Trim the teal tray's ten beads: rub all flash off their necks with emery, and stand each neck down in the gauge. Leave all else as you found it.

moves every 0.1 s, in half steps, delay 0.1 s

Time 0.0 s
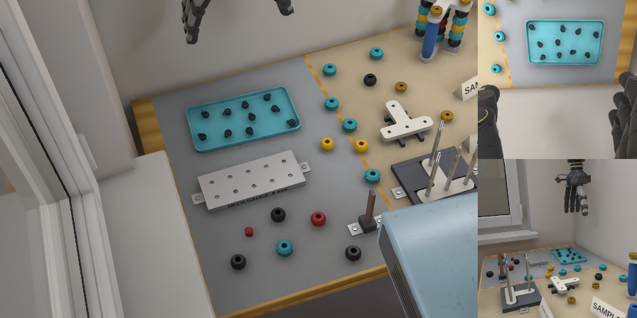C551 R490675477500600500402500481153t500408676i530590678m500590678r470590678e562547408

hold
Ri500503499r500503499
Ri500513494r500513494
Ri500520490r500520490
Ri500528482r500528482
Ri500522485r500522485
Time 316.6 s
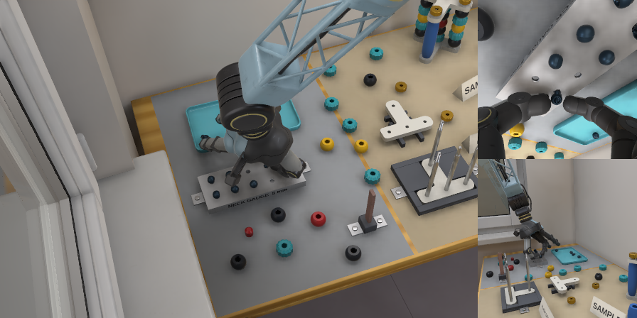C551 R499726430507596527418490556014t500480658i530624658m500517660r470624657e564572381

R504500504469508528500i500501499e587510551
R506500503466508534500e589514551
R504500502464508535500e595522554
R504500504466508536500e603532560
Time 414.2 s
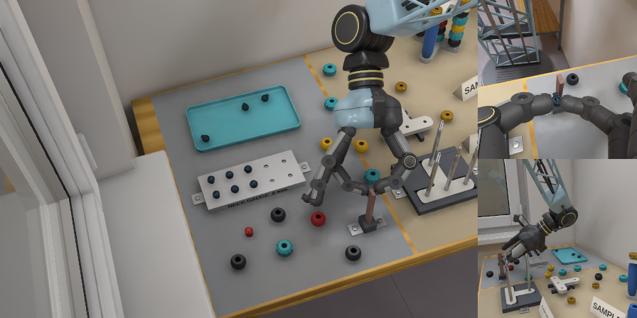C551 R543711400499559419400500502007t500483659i530594677m500513662r470605672e618595409

R501478501
R500488503
R498494504
R500498503
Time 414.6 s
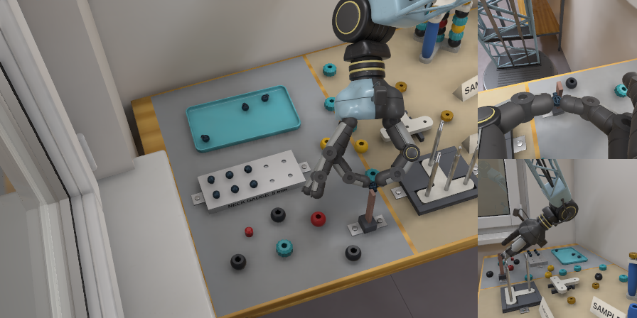C551 R543708401499559419400500502007t500483659i530594677m500513662r470605672e618593408

hold
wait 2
R501500507
R498498515501502501500
R487494525507508502500
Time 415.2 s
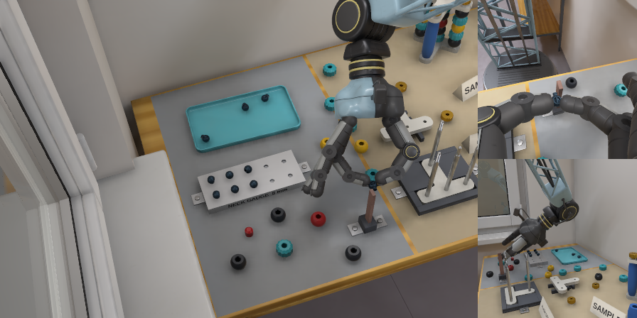C551 R543708402499559419400500502007t500483659i530594677m500513662r470605672e618593408

R474492531515514502500
R453506537530528500500
R436524539543542499500
R427536539551550497500
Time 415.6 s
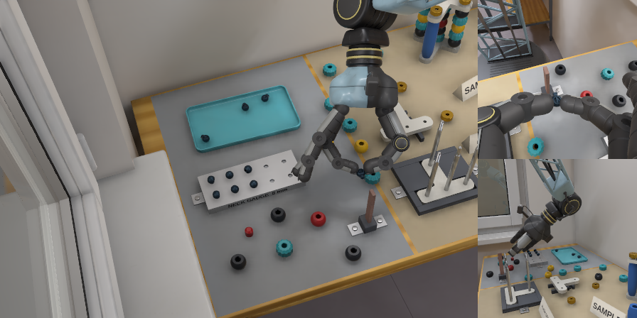C551 R537708408489568427401499513007t500483659i530594677m500513662r470605672e618589405

R426538540554552491500
R427536539552550488500
R433532536546546488500e429450454
R440530532542542487500e425464462
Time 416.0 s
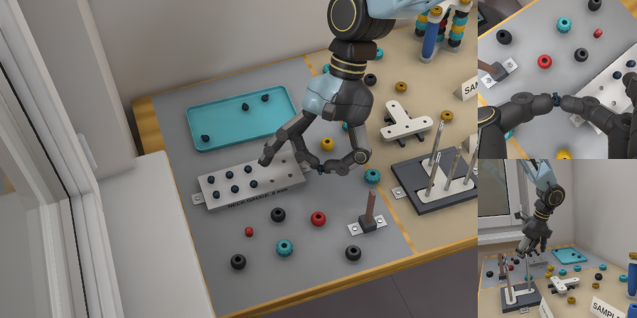C551 R519717419474591467413493549007t500483659i530594677m500513662r470605672e605573394

R453530526532532487500e422476468
R465528515522522491500
R484520509513512496500
hold
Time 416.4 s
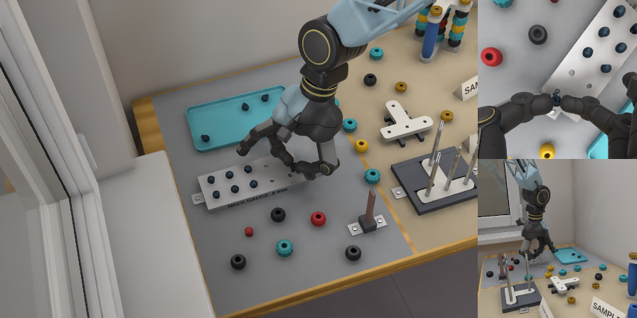C551 R511723424477597489424489564007t500483659i530594677m500513662r470605672e593571390

hold
hold
hold
hold
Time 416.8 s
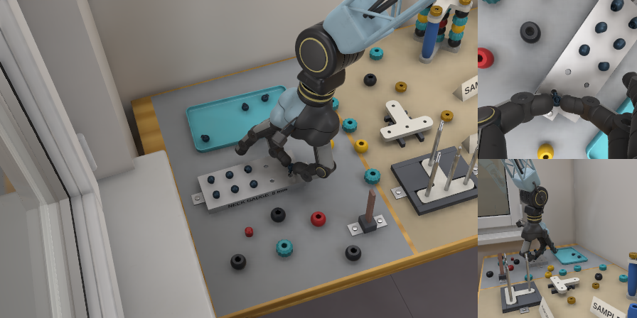C551 R510724424477597492425487565007t500483659i530594677m500513662r470605672e591570389

R500508500
R500516500t500509494m500485490
R501514499t500508495m500486491
R501504499501498499500t500507496m500487492
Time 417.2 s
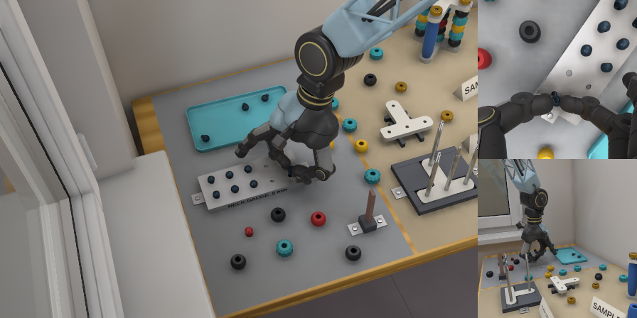C551 R510726424477597492425487565007t500483659i530594677m500513661r470605672e591571390

Rm500489493
R499500501500500500500t500506496
Rt500505497m500492495r500502499
Rt500502499m500497499r500501500
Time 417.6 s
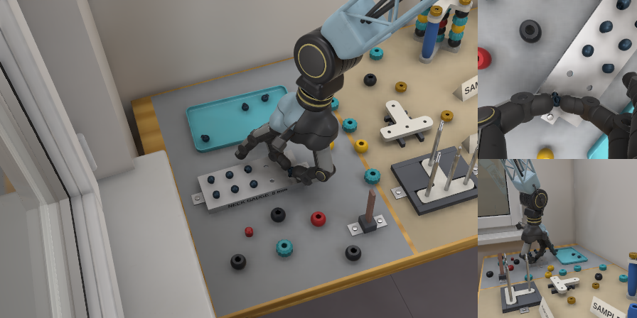C551 R510726424477597492425487565007t500483659i530594677m500513661r470606672e590571390

Rt500499500m500501500
hold
Rt500498500m500501500
Rm500502500
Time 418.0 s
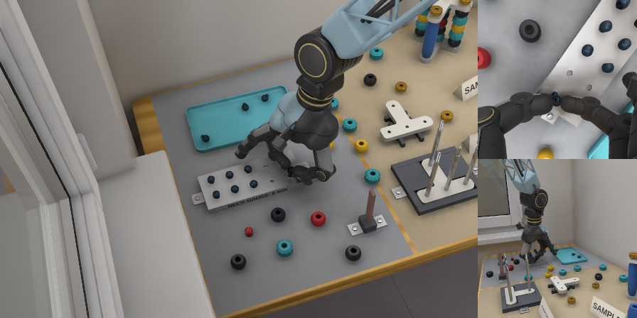C551 R510726424477597492425487565009t500482659i530594677m500514661r470605672e590571390

Rt500496500m500503500
Rt500497500i500502499m500504500r500502499
Rt500499500i500516491r500508494
Rt500500499i500520488m500501499r500510493
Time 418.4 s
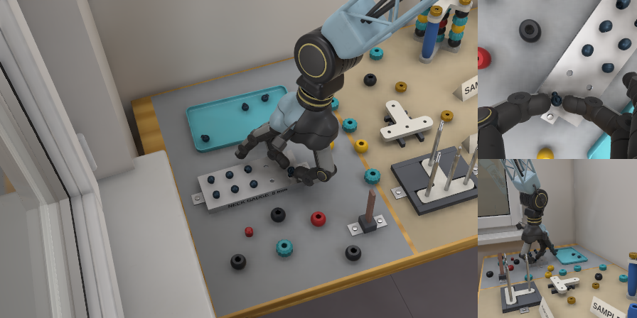C551 R510726424477597492425487565015t500479659i530595676m500517661r470606672e590571390

Rt500501499i500520487r500515489
Ri500515490
R501500499499498501500i500510493r500507494
R503500500491490511500i500508494r500505496e540520526
